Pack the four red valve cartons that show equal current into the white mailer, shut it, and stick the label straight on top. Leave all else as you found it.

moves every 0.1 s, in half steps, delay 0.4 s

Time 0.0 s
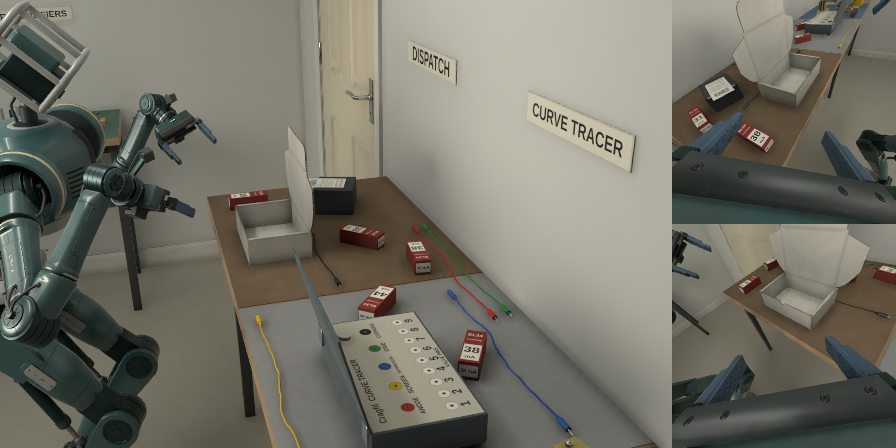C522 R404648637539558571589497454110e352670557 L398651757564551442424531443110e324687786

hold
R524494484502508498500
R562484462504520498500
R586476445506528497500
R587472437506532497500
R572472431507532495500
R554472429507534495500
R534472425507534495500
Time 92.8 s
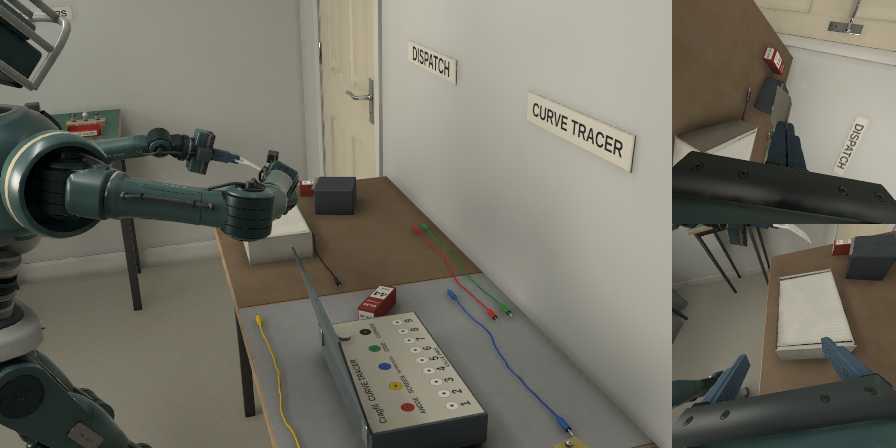C522 R451660657469564570592501540100e459613543 L429652740587535535532406513000e309636700

R492506519500516500460 L519504456500502502500
R490512537500532500460 L539506412498504504500
R508508555502538500460 L550508389497506506500e537534476
R539504566502538500460 L548508390497508508500e540524480
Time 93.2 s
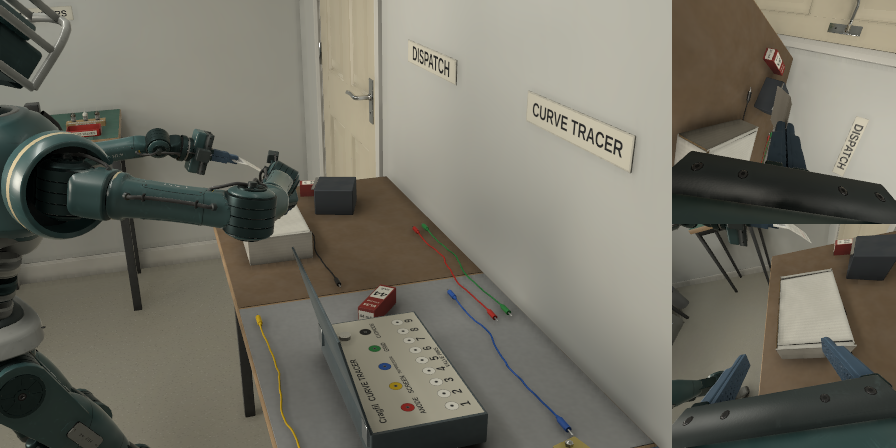C522 R450660656469564570592501540100e460613543 L428652740587535535532406513000e308636699

R557502572500538502460 L548510388497512510500e544516482
R561504571500540502460 L548510388495514514500e550508485
R563504569500540500460 L548508388494516515500e556498486
R557504566500538500460 L543508394496516518500e556494486
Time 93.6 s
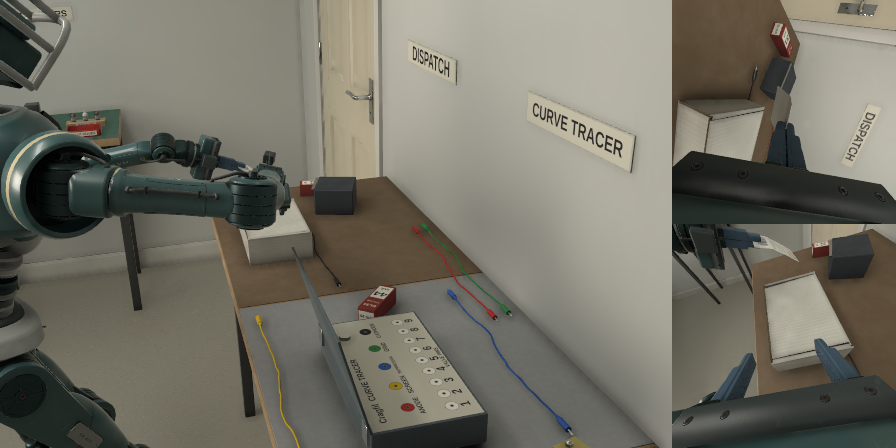C522 R453661667488564576599500516073e460609551 L437653720587539531536408513000e315642695

R538502542500524500460 L527508432497512512500
R516500516500510500460 L511504475
R506500501500502500463
hold
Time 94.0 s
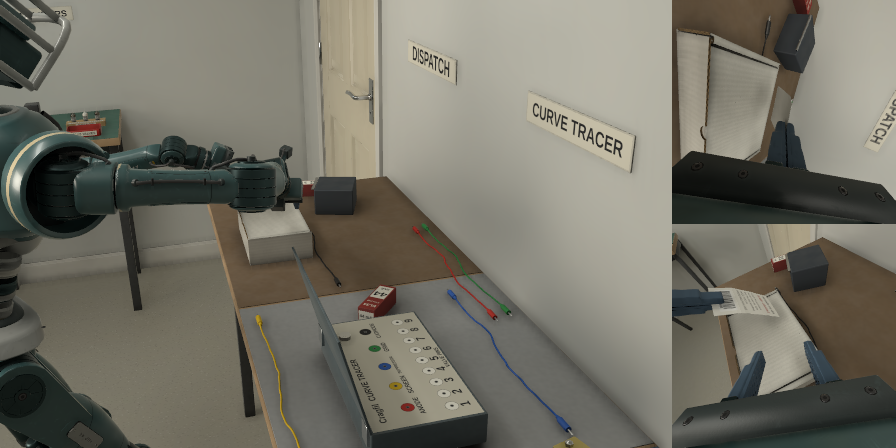C522 R465662681508564576599501489046e458608566 L446655697585549521547413512000e326643692

hold
hold
hold
hold
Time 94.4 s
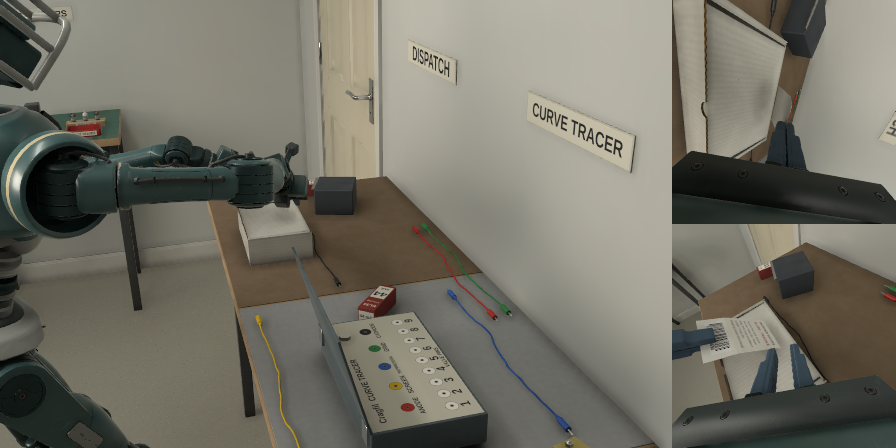C522 R467662683511564576599501485010e457609568 L448656693584550518549414511000e328643691

R501506514 L492528499
R501512530 L484558496
R500514540 L482570496500502500500
R502512540500502498500 L488562499
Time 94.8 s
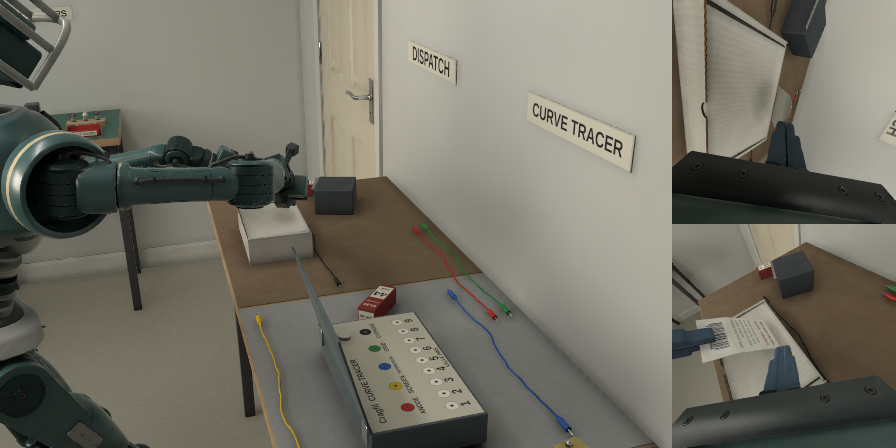C522 R467662683511564576599501485000e457609568 L448656693584550518549414511000e328643691

R502512538 L494552499e489516493
R502514538 L498546498e497512494
R504514539 L500526500
R502516536 L500510500
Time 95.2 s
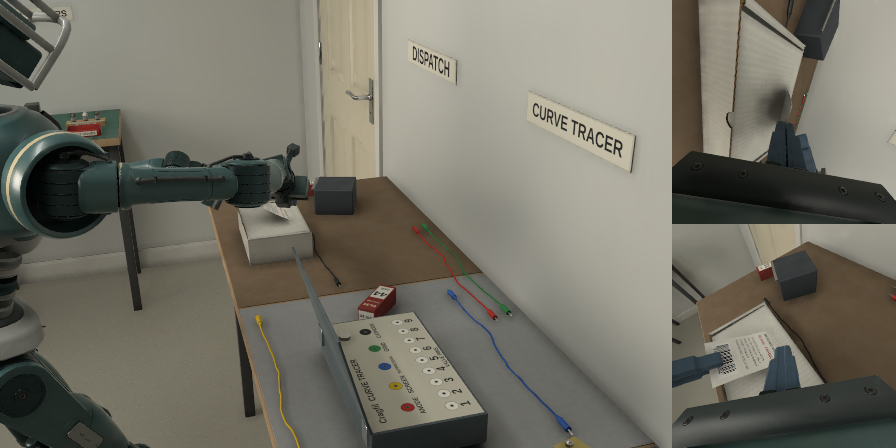C522 R468665690512564576599501484000e455611575 L445668693585550518549414511000e324648689

R497532530
R494546519
R495540510 L500500500
R494524503
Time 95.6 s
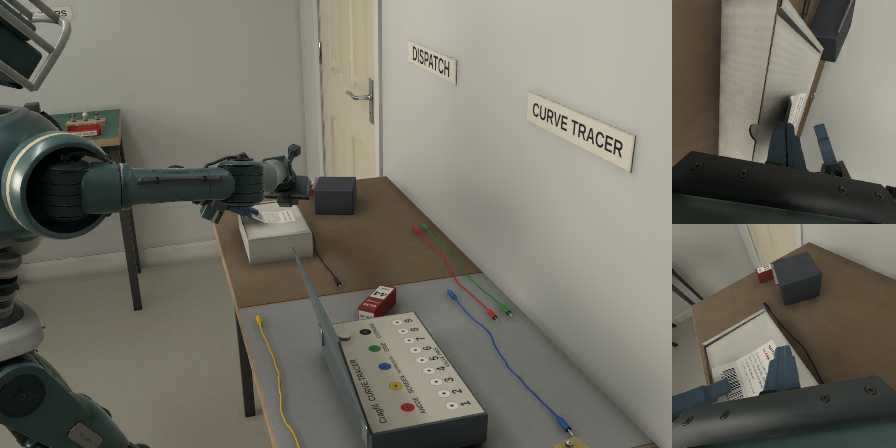C522 R468668698512564576599500484000e450614584 L445674693585550518549413511000e323650688

R480512496
R461508492
R451504489
R455506487e509490489
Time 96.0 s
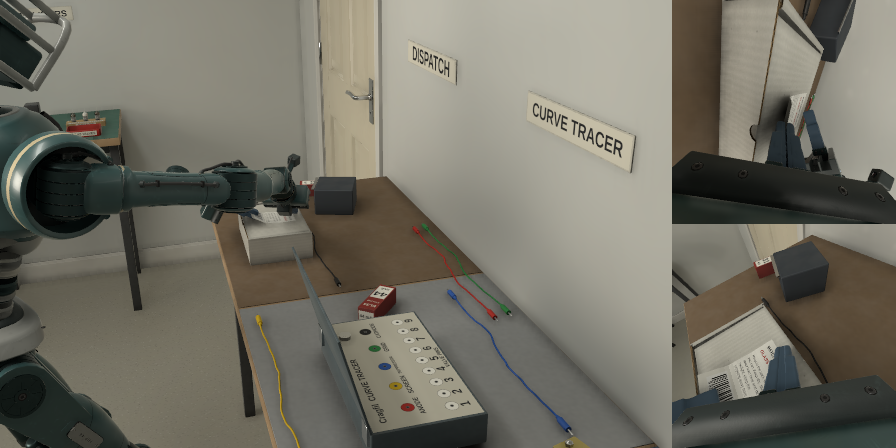C522 R467676701512564576599501484000e447619588 L445674693585550518549414511000e323650688

R471504491 L500496500
R488504497 L500494500500500500512
L500494500
hold
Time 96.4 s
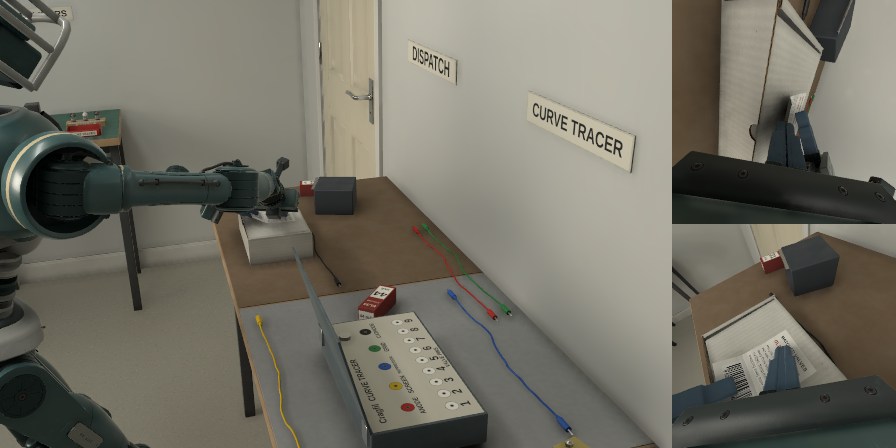C522 R458676699513564576599500484000e449617585 L445674693585550518549413511000e323650688

hold
L494498499
L469494493
R498504498 L439488486
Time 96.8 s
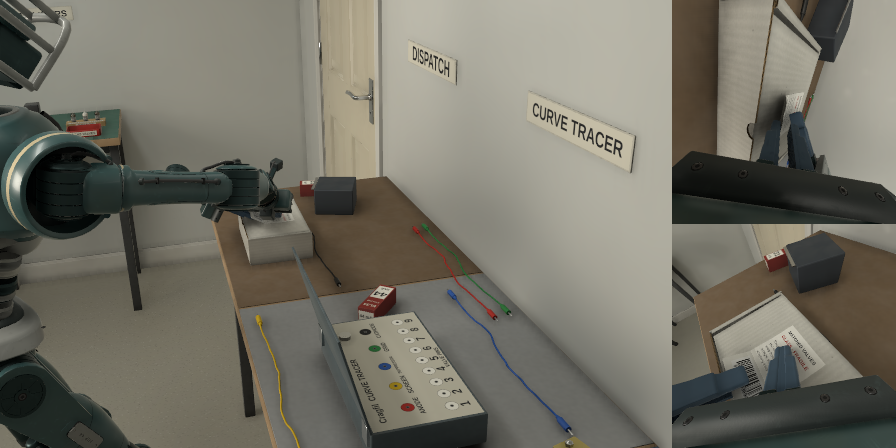C522 R457676699512564576599500484000e449617585 L445673693585550518549414511012e323650688

R481504494 L423476484
R463506490 L421466484e430488519
R453506489498500502500 L423460484
R451506489 L429462485
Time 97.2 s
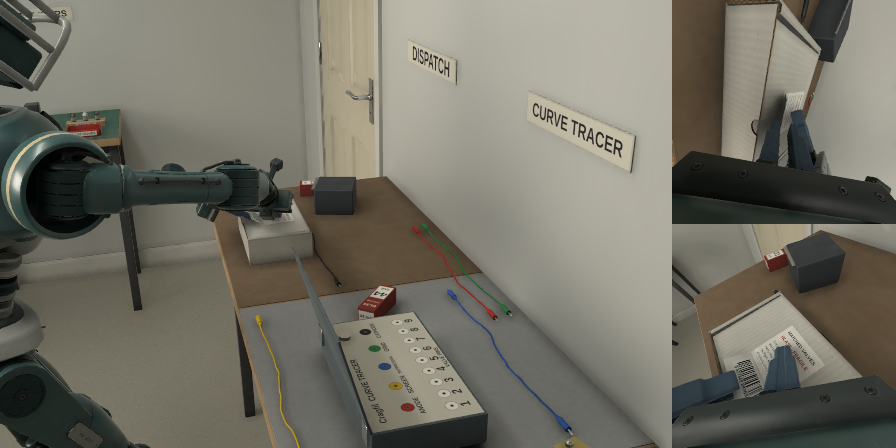C522 R456676699512564576599500484000e449617585 L438672691585550518549413511012e317651689

R451506489 L455476489
R455506487500500500500
R473504491
R490504497
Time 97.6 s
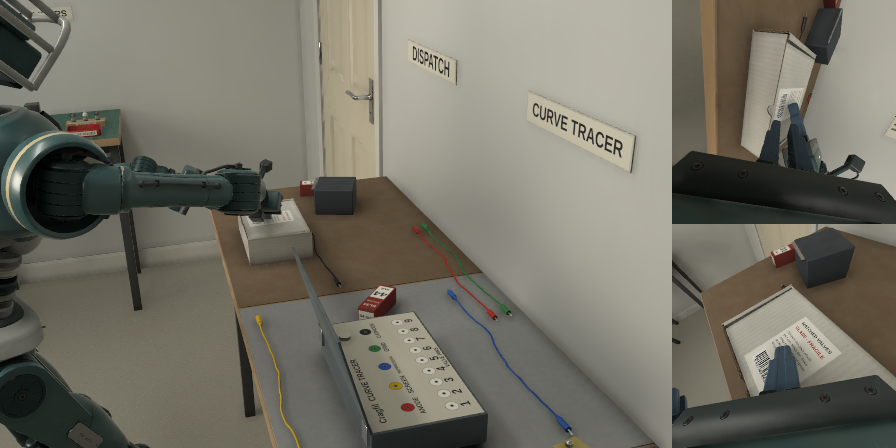C522 R448676697512564576599500484000e450619583 L422664688585550518549413511012e303648692

L500500500
hold
R502498498 L496496500502502502540
R503470490e511474491 L474466495511506507540
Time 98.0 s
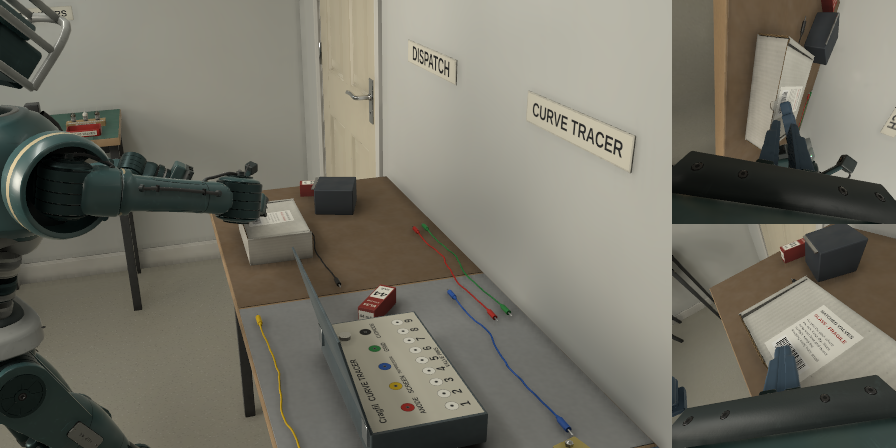C522 R442677695512563576599500484000e450621582 L420663687585550518549414511012e301648692

R504436476500500500540e523458476 L451438489519512514540
R497430449502500500540e531462451 L433438483524518517538
R488448422502500500540e534476427 L425464482528522521500
R482464404502500500540 L423496484528522521500
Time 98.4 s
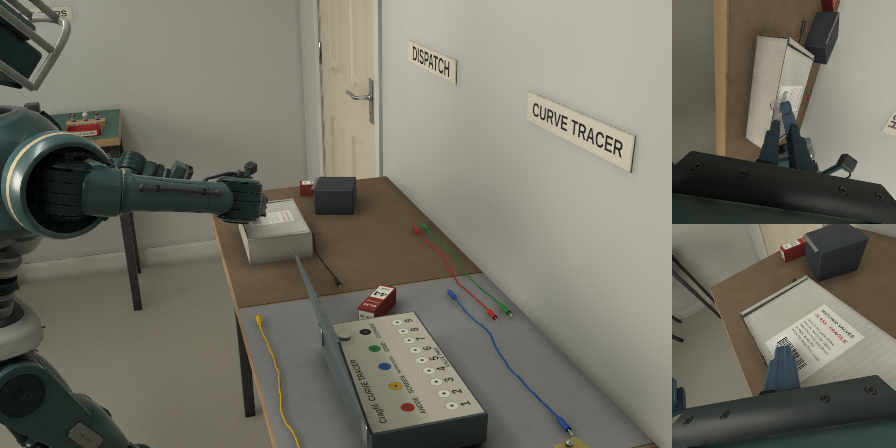C522 R442675695512564576599500484000e450620581 L418661687584552518551414507022e300646694

R479470393502500500540 L429518485526522519500
R478474387502500500500 L455522489515514514500
R478474387e515488397 L484510496
R477474389502500500500e506486400 L498502500
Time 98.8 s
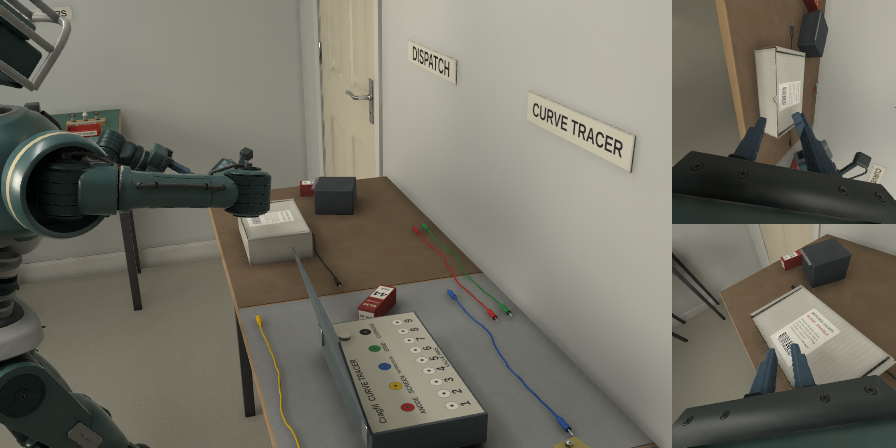C522 R440663680513563577599500484029e457614567 L403652684579559517561423484058e290634699

R479476397e500484405 L500500500500500500500
R485486432
hold
R500502498
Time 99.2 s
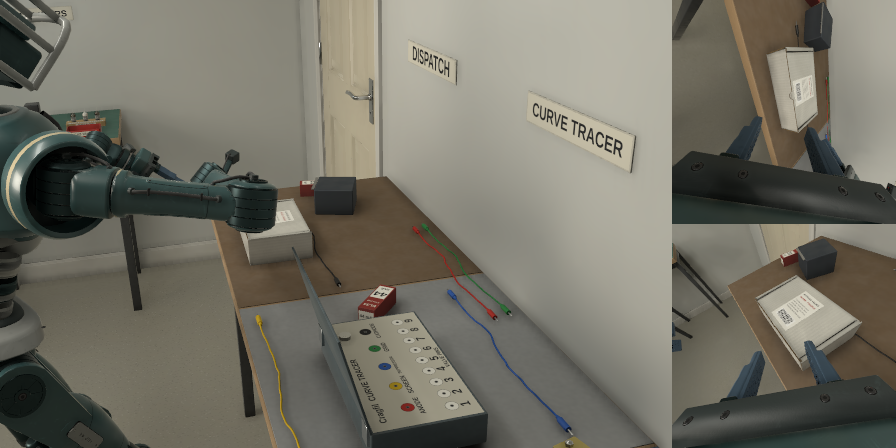C522 R436657657513561578599500483060e460612546 L398655683577562516564428475060e285632699

hold
hold
hold
hold
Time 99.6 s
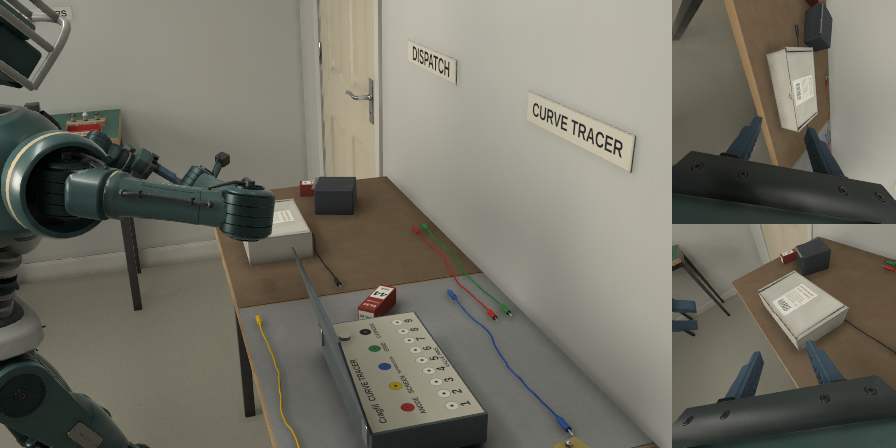C522 R434655649513561578599500483060e459611538 L398655683577562516564428475060e285632699

hold
hold
hold
hold
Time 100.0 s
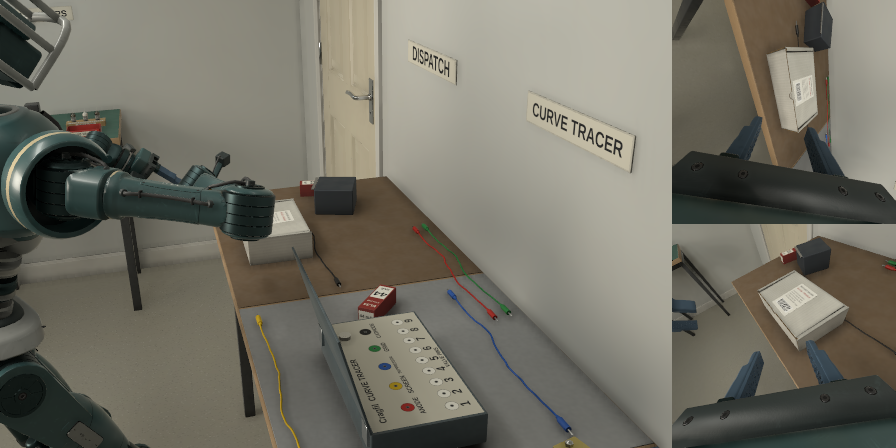C522 R434655649513561578599500483060e459611538 L398655683577562516564428475060e285632699

hold
hold
hold
hold
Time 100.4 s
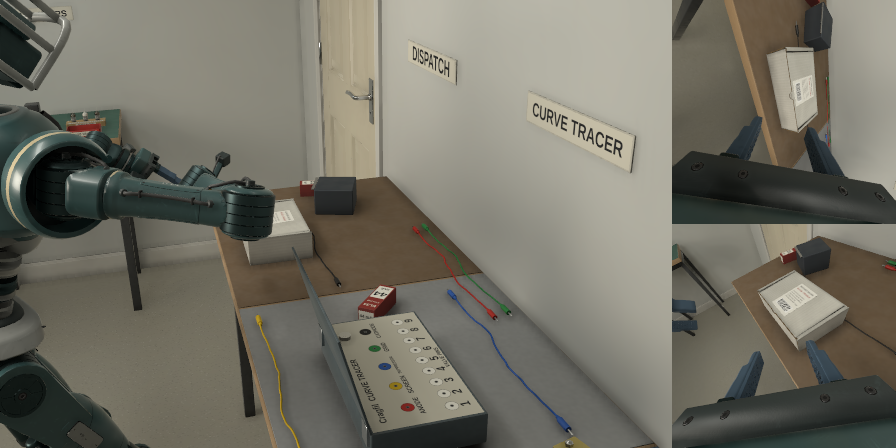C522 R434655649513561578599500483060e459611538 L398655683577562516564428475060e285632699

done
